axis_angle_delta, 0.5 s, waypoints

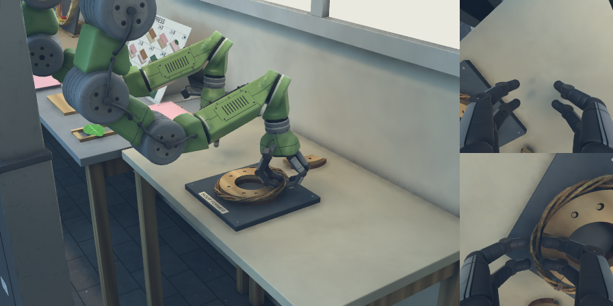R 462 -246 41, 7 -11 -99, -51 85 -13, 17, tips 19 -18 129, 18 15 129, -18 16 129, -18 -16 129. L 453 58 75, -9 1 -100, 65 76 -5, 55, tips 18 36 147, 18 -35 147, -18 -36 147, -18 35 147. Base. Camera -390 -1194 721, 53 73 -42, 81 -59 -2

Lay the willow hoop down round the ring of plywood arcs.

right position: -0.1 0.2 1.7; gripper: 2.5; thumb: 0.0 -0.2 0.2; index: 0.0 0.6 0.1; middle: 0.0 0.5 0.1; ring: 0.0 -0.5 0.1
left position: 0.0 0.0 0.0; gripper: 5.5; index: 0.0 0.0 0.0; middle: 0.0 0.0 0.0; ring: 0.0 0.0 0.0
base: 0.0 0.0 0.0
